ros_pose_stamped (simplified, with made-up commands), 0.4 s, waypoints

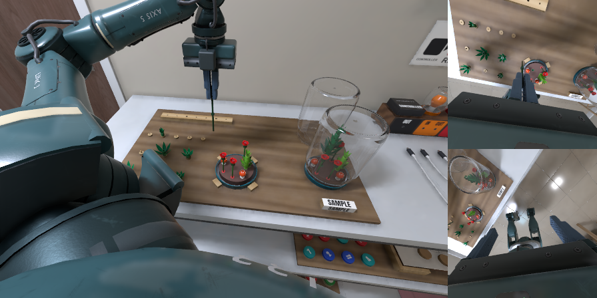R 408 -85 1273, 0 0 -100, 0 -100 0, 110. L 371 408 1056, 1 1 -100, 64 -77 -1, 4. Base. Head 47 44. Camera 85 60 1295, 49 52 -70, 73 -69 0
right_pose: {position: {x: 0.4077, y: -0.0850, z: 1.2730}, orientation: {x: 1.000, y: 0.000, z: 0.000, w: 0.000}}
right_gripper: {position: 0.1100}
left_pose: {position: {x: 0.3715, y: 0.4080, z: 1.0561}, orientation: {x: -0.941, y: -0.339, z: -0.005, w: 0.006}}
left_gripper: {position: 0.0040}
base: {forward: 0.0000, left: 0.0000, turn_left: 0.000}
head: {pan: 0.816, tilt: 0.770}

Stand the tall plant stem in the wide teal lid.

right_pose: {position: {x: 0.4079, y: -0.0850, z: 1.2729}, orientation: {x: 1.000, y: 0.000, z: 0.000, w: 0.000}}
left_pose: {position: {x: 0.3722, y: 0.3340, z: 1.0074}, orientation: {x: -0.960, y: -0.282, z: -0.003, w: 0.000}}
left_gripper: {position: 0.0044}
base: {forward: 0.0003, left: -0.0003, turn_left: 0.000}
